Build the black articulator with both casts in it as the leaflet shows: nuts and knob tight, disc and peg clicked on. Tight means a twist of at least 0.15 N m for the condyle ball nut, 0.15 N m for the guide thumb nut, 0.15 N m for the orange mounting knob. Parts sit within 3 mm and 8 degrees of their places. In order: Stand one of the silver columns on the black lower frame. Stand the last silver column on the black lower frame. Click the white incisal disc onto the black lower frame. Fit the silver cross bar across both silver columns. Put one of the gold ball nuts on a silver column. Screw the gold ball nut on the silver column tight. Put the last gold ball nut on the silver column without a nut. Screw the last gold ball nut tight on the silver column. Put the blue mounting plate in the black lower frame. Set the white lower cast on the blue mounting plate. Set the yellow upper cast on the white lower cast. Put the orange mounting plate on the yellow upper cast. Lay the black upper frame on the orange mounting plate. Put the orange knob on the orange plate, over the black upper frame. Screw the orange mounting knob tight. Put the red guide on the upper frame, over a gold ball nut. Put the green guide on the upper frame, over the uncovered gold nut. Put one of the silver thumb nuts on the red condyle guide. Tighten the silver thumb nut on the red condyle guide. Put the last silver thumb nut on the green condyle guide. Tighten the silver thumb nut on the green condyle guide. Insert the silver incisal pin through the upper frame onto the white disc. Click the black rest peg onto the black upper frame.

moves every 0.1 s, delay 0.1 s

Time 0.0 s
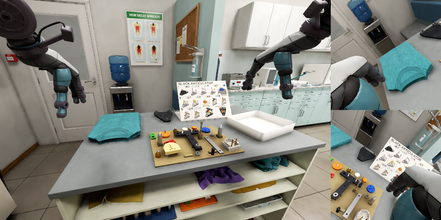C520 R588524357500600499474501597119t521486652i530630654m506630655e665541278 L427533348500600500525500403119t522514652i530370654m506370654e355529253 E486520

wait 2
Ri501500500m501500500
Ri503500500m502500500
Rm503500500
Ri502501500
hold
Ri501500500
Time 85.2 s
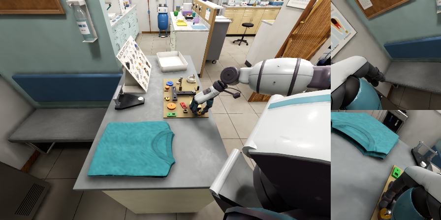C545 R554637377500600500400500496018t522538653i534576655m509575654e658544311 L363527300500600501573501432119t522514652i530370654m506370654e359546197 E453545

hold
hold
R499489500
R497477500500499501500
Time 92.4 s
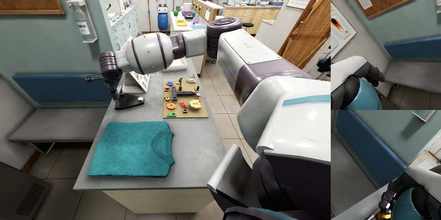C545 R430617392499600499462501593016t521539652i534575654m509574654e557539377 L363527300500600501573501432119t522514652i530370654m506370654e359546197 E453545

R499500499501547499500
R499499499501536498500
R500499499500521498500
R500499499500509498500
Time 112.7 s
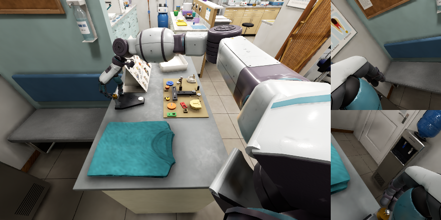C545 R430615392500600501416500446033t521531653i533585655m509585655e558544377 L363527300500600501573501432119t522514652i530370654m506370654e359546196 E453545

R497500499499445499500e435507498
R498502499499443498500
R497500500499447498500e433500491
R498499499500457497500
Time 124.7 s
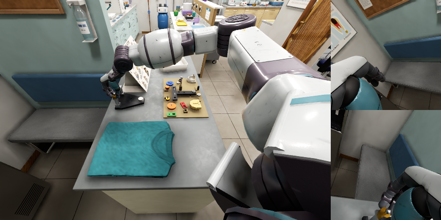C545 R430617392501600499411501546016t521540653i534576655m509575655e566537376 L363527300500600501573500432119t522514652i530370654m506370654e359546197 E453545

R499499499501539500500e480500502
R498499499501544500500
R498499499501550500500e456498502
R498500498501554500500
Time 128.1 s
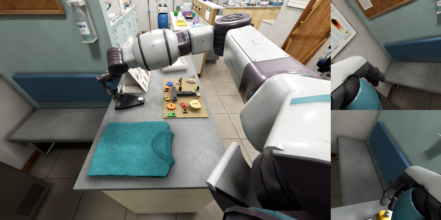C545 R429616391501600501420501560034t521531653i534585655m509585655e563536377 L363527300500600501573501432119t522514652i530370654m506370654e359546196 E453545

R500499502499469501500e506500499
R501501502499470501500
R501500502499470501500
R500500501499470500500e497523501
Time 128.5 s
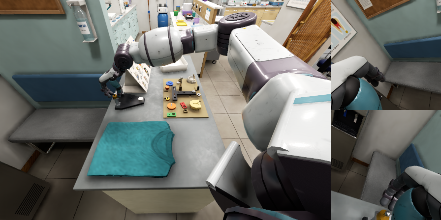C545 R429616392500600501402500519034t521531653i534585655m509585655e566536376 L363527300500600501573501432119t522514652i530370654m506370654e359546196 E453545

R499500501499469500500e494533501
R499501501499466500500e486540501
R500501501499462500500e478544500
R499500501499459499500e467544499
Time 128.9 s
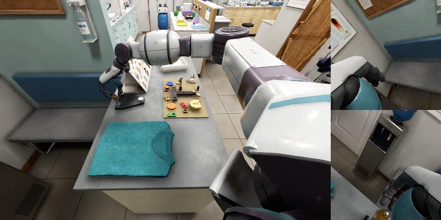C545 R429616392499600501403500475034t521531653i534585655m509585655e563547377 L363527300500600501573501432119t522514652i530370654m506370654e359546196 E453545

R500502501500453499500e453536498
R499502500500448498500
R498500499499453498500
R498500498499463498500
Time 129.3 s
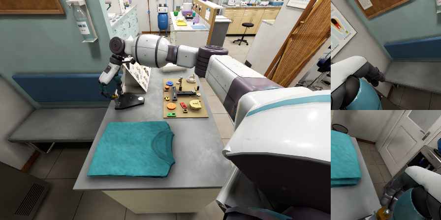C546 R429616393498600501437500422034t521531653i534585655m509585655e547561376 L363527300500600501573501432119t522514652i530370654m506370654e359546196 E453545

R499500499500479498500
R500499500
R501500500500498499500
hold
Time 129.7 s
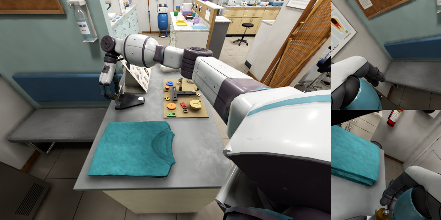C545 R429616393499600500467500406034t521531653i534585655m509585655e535561375 L363527300500600501573500432119t522514652i530370654m506370654e359546197 E453545

R500500500500500499500
R500501500
R501502500498500500500
R502504499497500500500
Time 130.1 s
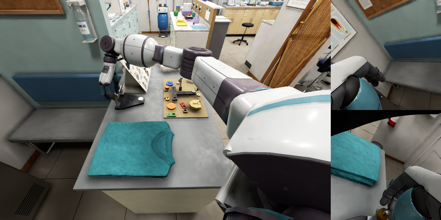C545 R429616392500600500468500405034t521531653i534585655m509585655e534561375 L363527300500600501573501432119t522514652i530370654m506370654e359546196 E453545

R502504500496500500500
R502503500
hold
hold
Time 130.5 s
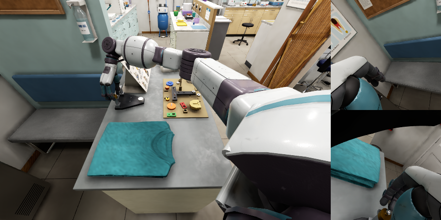C545 R429617392499600496468496406033t521531653i534585655m509585655e534563375 L363527300500600501573501432119t522514652i530370654m506370654e359546196 E453545

hold
R500501500499500500500t500504500i500495500m500497500
Rt500507500i500492500m500493500
Rt500510500i500489500m500490500
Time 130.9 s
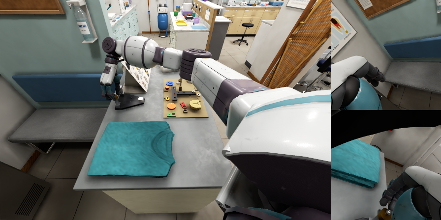C545 R430617392499600495467495406030t521532653i534582655m509583655e534563375 L363527300500600501573501432119t522514652i530370654m506370654e359546197 E453545

Rt501511500m500493500
Rt501505500i500494500m500500499
R500502500t501509497i499495498m499495498
Rt502519493i498490496m499489495
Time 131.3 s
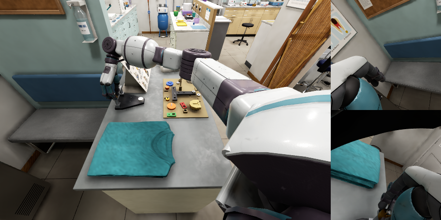C545 R430617392499600495467495406018t521538654i534575656m509579655e534563375 L363527300500600501573501432119t522514652i530370654m506370654e359546197 E453545

Rt503525491i498488495m499486495
R500501500500505501500t503527490i498487495m499486494e508498502
R500501500500514501500t503527490
R501501500500526500500t503527490
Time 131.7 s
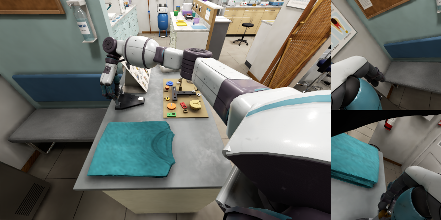C545 R430617392499600495463495407015t521540653i534573654m509577654e535562375 L363527300500600501573501432119t522514652i530370654m506370654e359546196 E453545

R502501499500538500500e550500503
R502501499501547501500
R502500499501550502500
R501500499500547502500e551485498
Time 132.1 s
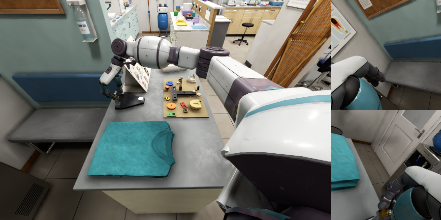C545 R430617392498600498420497439014t521540653i535573654m508577654e552561376 L363527300500600501573500432119t522514652i530370654m506370654e359546197 E453545

R500500499500541503500
R500500499501536502500
R500501499501534502500e523489498
R500500500501533502500
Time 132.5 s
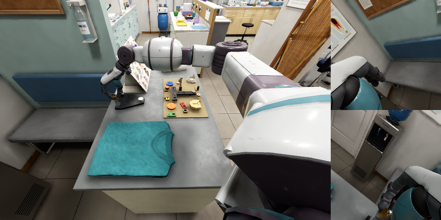C545 R430618391497600500400497491014t521540653i535573654m508577654e567557376 L363527300500600501573500432119t522514652i530370654m506370654e359546197 E453545

R500500500500533501500e509506498
R500500500501533501500e504519497
R500500500501534501500
R500499500501533500500
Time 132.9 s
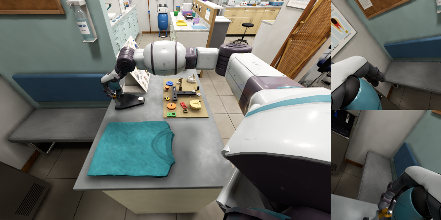C545 R430617391496600501407496537014t521540653i535573654m508577654e572558375 L363527300500600501573500432119t522514652i530370654m506370654e359546197 E453545

R499499500501532500500
R499499500501531500500
R499500500501530500500
R499500500501529500500
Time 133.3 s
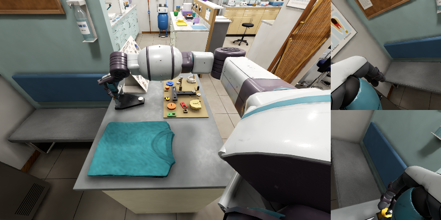C545 R430617391497600503432495573014t520541653i535573654m508577654e568561375 L363527300500600501573501432119t522514652i530370654m506370654e359546197 E453545

R499500500501529499500e472505502
R499500500501529499500
R499500500501527499500
R499500500500524499500
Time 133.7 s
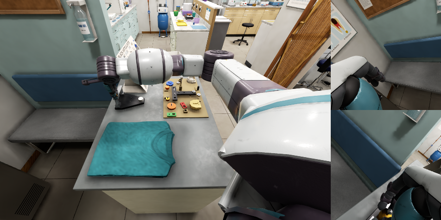C545 R429617391498600505466495594014t519541653i535572654m508578655e558564375 L363527300500600501573501432119t522514652i530370654m506370654e359546197 E453545

R500500500500519499500t507526490i496488495m500484493e477502500
R500500500500514499500
R501500500
Rt509527491i497489496
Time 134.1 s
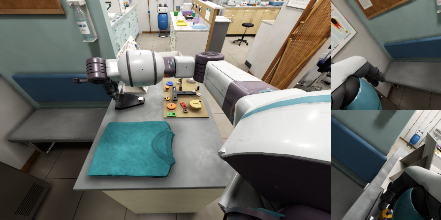C545 R429617391499600505489495599014t517540652i534572654m509578655e549566375 L363527300500600501573500432119t522514652i530370654m506370654e359546196 E453545

hold
hold
Rt511527491
hold
hold
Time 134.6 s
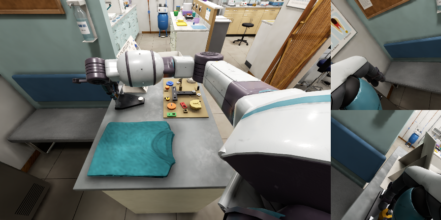C545 R429617391500600505489495599014t517540653i534572654m509578655e548566375 L363527300500600501573501432119t522514652i530370654m506370654e359546196 E453545

R500500500500504500500
R499500500500508500500
R499501500500512500500
R500501499500514500500
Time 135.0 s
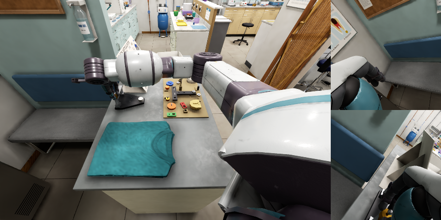C545 R429617391500600505494495600015t519540653i534572654m509578655e546567375 L363527300500600501573501432119t522514652i530370654m506370654e359546197 E453545

R500500500500516499500
R500500500500516499500
R500500500501515499500e482501498
R501501500501512500500m498482492
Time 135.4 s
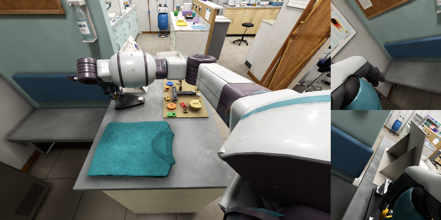C545 R429617391501600505514495599013t523541653i533570654m510578655e540569374 L363527300500600501573501432119t522514652i530370654m506370654e359546197 E453545

R502500499500508500500t498523491i499492497m498482491
Rt493519492i499492497m499485494
Rt493517493
hold
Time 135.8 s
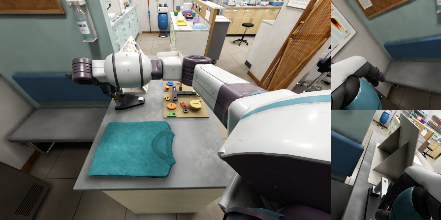C546 R429617391501600505526495596000t532551650i532567652m509574653e536569373 L363527300500600501573500432119t522514652i530370654m506370654e359546196 E453545

Rt493515494i499491497
Rt493512495i499491497m499492497
Rt493509497i499492498m499495498
R500499497t494507497i499493498
R500497497t492499500i500500499m500502500
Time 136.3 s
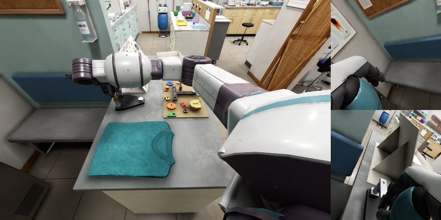C546 R429617392502600505527495596000t531553650i533568653m508569652e536569373 L363527300500600501573500432119t522514652i530370654m506370654e359546196 E453545

R500493498499499500500t491486502i501510500m501511501
R500486498498499500500t491479503m501513502
R501482499497500500500t491478503i501514502m500513502e502490502
R501481500497500501500t494484501m500507501e503482504
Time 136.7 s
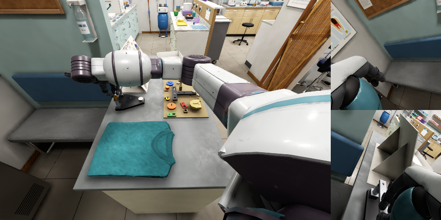C546 R429615391502600504526496596014t525542652i534575653m509578654e536568374 L363527300500600501573500432119t522514652i530370654m506370654e359546196 E453545

R501484501497498501500t499496500m500503500e505478505
R500491500498492500500t500501500e510485504
R500497500499484500500t501503500e516492503
R500500500499476500500
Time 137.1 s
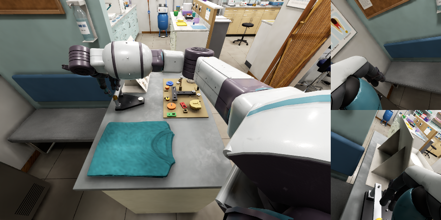C545 R429609391501600500522499598035t521530653i534584655m509585654e537561375 L363527300500600501573500432119t522514652i530370654m506370654e359546197 E453545

R501500500499468500500
R502500501500460501500
R502500501500454501500
R502500500499451501500
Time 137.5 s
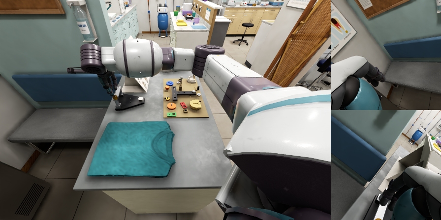C545 R429608391502600500480500598033t521531653i534584655m509585654e549560376 L363527300500600501573501432119t522514652i530370654m506370654e359546197 E453545

R501500500499451501500
R501500501499453501500
R500500501499456501500
R500500502499463502500e516495498
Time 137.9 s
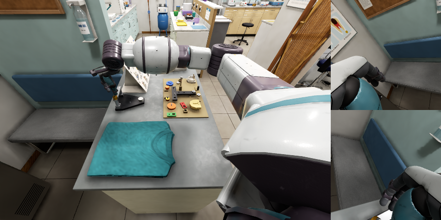C545 R429609391502600501424501564033t521531653i534584655m509585654e565559376 L363527300500600501573501432119t522514652i530370654m506370654e359546196 E453545

R500500501498471502500
R500499502499483501500
R500501500499493501500
hold
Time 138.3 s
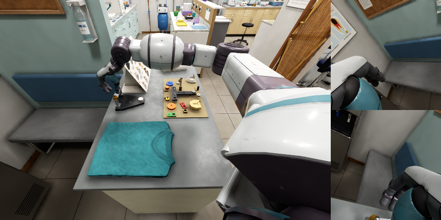C545 R429609392501600501404501528033t521531653i534584655m509585654e568558375 L363527300500600501573501432119t522514652i530370654m506370654e359546196 E453545

R500500500
hold
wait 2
R501501500
hold
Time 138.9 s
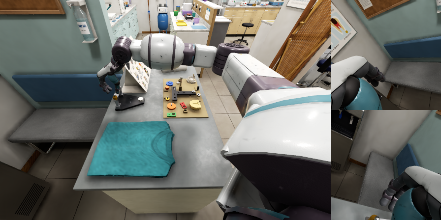C545 R429609392500600500404500527033t521531653i534584655m509585654e569558375 L363527300500600501573501432119t522514652i530370654m506370654e359546196 E453545

hold
hold
R503507494500499501500
R505515490501499503500
R505520492501500503500
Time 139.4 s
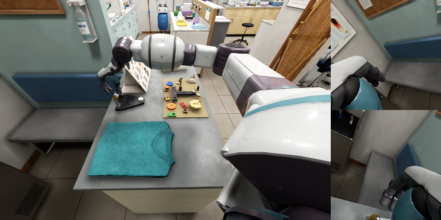C545 R430610391500600500404500527033t521531653i534584655m509585654e570558375 L363527300500600501573501432119t522514652i530370654m506370654e359546196 E453545

R502517497501500503500
R500511499
R500505500500500501500
hold
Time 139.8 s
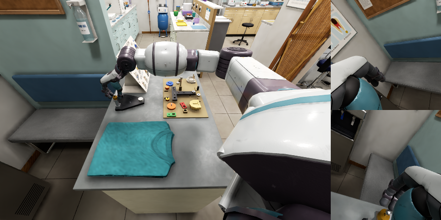C545 R431617389496600501404496526033t521531653i534584655m509585654e573561374 L363527300500600501573501432119t522514652i530370654m506370654e359546196 E453545

hold
hold
R500502500
R500504501t500501500i500497499m500498500
Rt500505500i500493499m500495500
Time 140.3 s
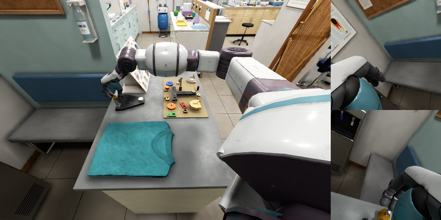C545 R431617389495600501404495527033t521531653i534584655m509585654e573561374 L363527300500600501573501432119t522514652i530370654m506370654e359546197 E453545

R499501500t500508500i500490500m500492500
Rt500510500i500490500m500490500
Rt500509500i499496500m500495500
Rt501503499i499498499m500498499
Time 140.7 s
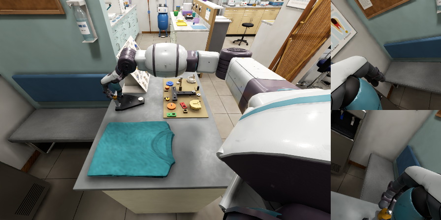C545 R431618389495600501404495527019t521537653i534575655m509578655e573562374 L363527300500600501573501432119t522514652i530370654m506370654e359546196 E453545

Rt502514495i498494497m499494496
Rt503524491i498488496m499488494
R500500500500501500500t503527490i498487495m499487494
R500499500500504500500t503527490i498486495m499486494
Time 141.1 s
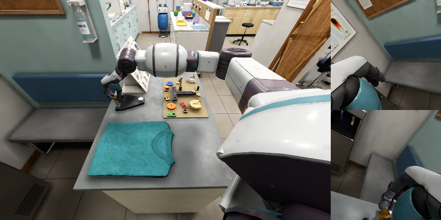C545 R431618389496600501404495527016t522539653i534574654m509577654e573562374 L363527300500600501573501432119t522514652i530370654m506370654e359546196 E453545

R500499500500508500500
R500499500501512501500m500486494
R500499500501513501500
R500499500500513500500
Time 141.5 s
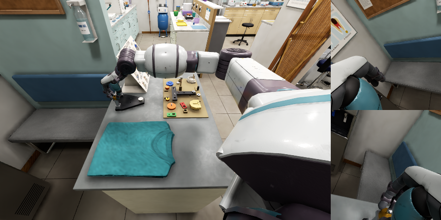C545 R431618389495600502407495536014t521541652i535574654m508577654e573562374 L363527300500600501573501432119t522514652i530370654m506370654e359546196 E453545

R500500500500511500500e496498501
R500500500
hold
R501500501500501500500
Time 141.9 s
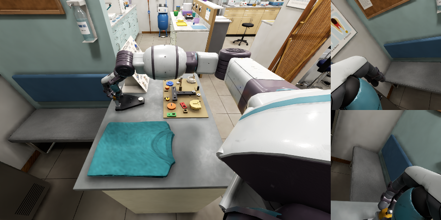C545 R431618389495600503413495549014t519541652i535573654m509578654e572562374 L363527300500600501573501432119t522514652i530370654m506370654e359546197 E453545

hold
hold
Rt507526491
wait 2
R500500500500505500500
R499500500500510500500t508526491m499485494
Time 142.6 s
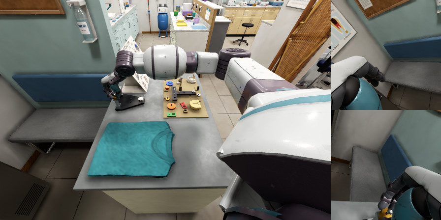C545 R431618389495600503413495549014t519540652i535573654m509578654e572562374 L363527300500600501573501432119t522514652i530370654m506370654e359546197 E453545

R499500500500511500500
R499500500500510499500
R500500500500507499500
Rt507527490i497489496m499484493
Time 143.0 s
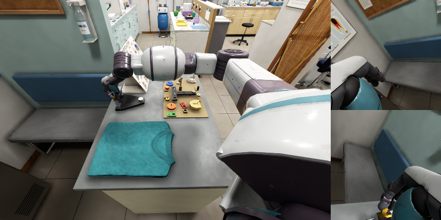C545 R431618389496600503420495560014t521540653i534571654m509578655e570563374 L363527300500600501573501432119t522514652i530370654m506370654e359546197 E453545

hold
hold
R500500500500505501500
R499500500500510501500
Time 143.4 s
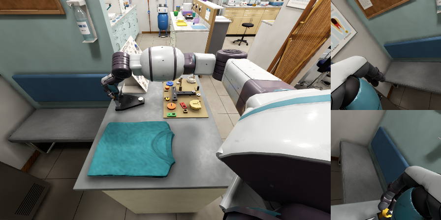C545 R430618389497600503421495562014t522540653i534571653m509578655e570563374 L363527300500600501573501432119t522514652i530370654m506370654e359546197 E453545

R499500500500514500500t500525491i498492497m499483493
R500500501500516500500t495521492i498492498m499481492
R501500501500515499500t493517493i499493497m499484493
R502501500501512499500
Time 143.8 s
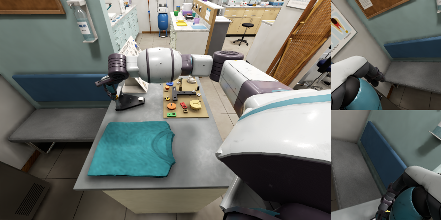C545 R430617388496600503433495574001t532550650i532566652m509577655e567565374 L363527300500600501573500432119t522514652i530370654m506370654e359546197 E453545

R503501500501507499500t494518493i499492497m499484494
hold
Rt494515494
Ri498492497
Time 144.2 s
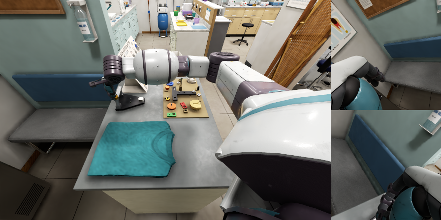C545 R429617388497600504442494581000t531552650i533567653m509577655e564566375 L363527300500600501573500432119t522514652i530370654m506370654e360546197 E453545

Rt493512496i498493498m499485494
Rt493510496m499487494
Rt492509497i499494498m499487495
R501500500500500500500t492508497m499488495
Rt492509497m498487495
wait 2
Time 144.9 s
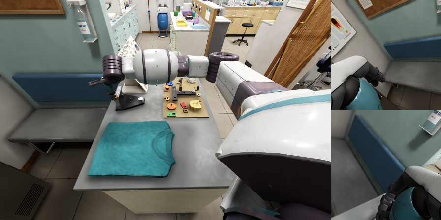C545 R429617388496600505442494581000t530550651i532566653m509575655e563566375 L363527300500600501573500432119t522514652i530370654m506370654e359546196 E453545

R505502500t494510496
R506503501499500499500t493506498i500498499m500491496
R506503501t492494501i501508501m500500498
R506502501t491483502i501514501m500507498
R506502501499500499500t491480502i501510500m500509499
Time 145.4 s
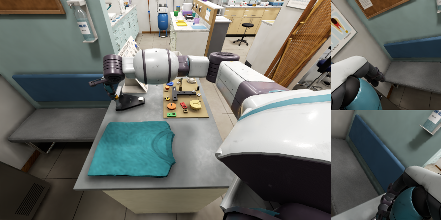C545 R429617388497600504441495581002t530550651i533568653m509577655e564566375 L363527300500600501573500432119t522514652i530370654m506370654e360546197 E453545

R505501502499500499500t491482502i500512501m500508500
R503500502498500499500t495490500m500504500
R502500501498500498500t499498500
R501500501498500498500t501502500m500499500
